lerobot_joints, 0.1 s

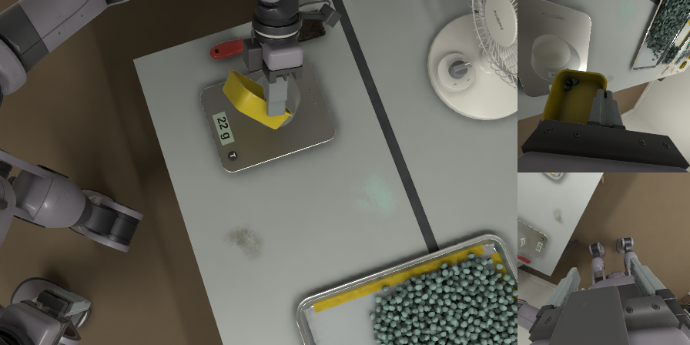R joints 134 0 -93 76 -46 97 -102, 339 42 1127, 0 0 -100, 0 -100 0, 94. L joints 19 68 9 88 -79 99 49, 419 456 934, 27 -56 -79, 59 -55 59, 3. Torso joints 297. Camera 513 221 1790, -8 15 -99, 90 44 -1
{"right_j1.pos": 134.4, "right_j2.pos": 0.2, "right_j3.pos": -93.3, "right_j4.pos": 76.1, "right_j5.pos": -46.0, "right_j6.pos": 97.4, "right_j7.pos": -102.4, "right_grip.pos": 100, "left_j1.pos": 18.7, "left_j2.pos": 67.6, "left_j3.pos": 9.0, "left_j4.pos": 88.1, "left_j5.pos": -78.6, "left_j6.pos": 99.0, "left_j7.pos": 48.5, "left_grip.pos": 3, "t1.pos": 297.2}

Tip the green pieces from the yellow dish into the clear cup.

{"right_j1.pos": 134.4, "right_j2.pos": 0.2, "right_j3.pos": -93.3, "right_j4.pos": 76.1, "right_j5.pos": -46.0, "right_j6.pos": 97.4, "right_j7.pos": -102.4, "right_grip.pos": 100, "left_j1.pos": 18.6, "left_j2.pos": 66.1, "left_j3.pos": 10.7, "left_j4.pos": 81.5, "left_j5.pos": -75.3, "left_j6.pos": 98.9, "left_j7.pos": 50.0, "left_grip.pos": 0, "t1.pos": 297.2}
